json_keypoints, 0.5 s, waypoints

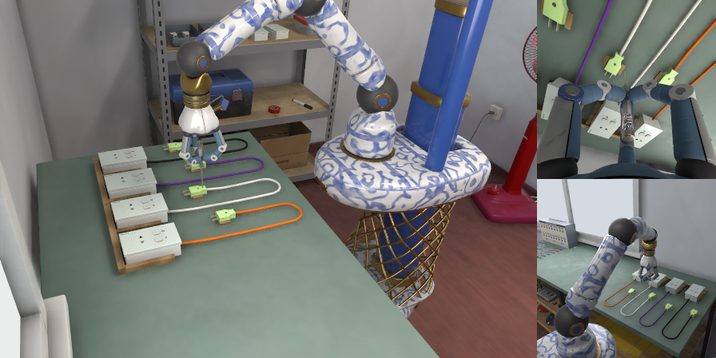R 567 26 110, -3 0 -100, -2 100 0, 7, tips 0 -10 131, 9 6 130, -11 7 130. Base. Camera 831 964 686, -36 -76 -54, -92 40 5
{"arm": {"points": [571.4, 26.3, 229.8, 567.6, 13.2, 109.9, 566.9, 39.8, 109.9], "thumb": [0.0, -10.1, 131.3], "index": [8.9, 5.6, 130.4], "middle": [-11.0, 7.4, 130.5]}, "base": [0.0, 0.0, 0.000]}

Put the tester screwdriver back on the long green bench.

{"arm": {"points": [553.7, 118.2, 222.9, 552.4, 109.2, 102.8, 543.3, 127.0, 103.3], "thumb": [-1.0, -2.1, 126.3], "index": [-11.7, 2.7, 115.0], "middle": [12.0, -5.6, 108.0]}, "base": [0.0, 0.1, 0.000]}
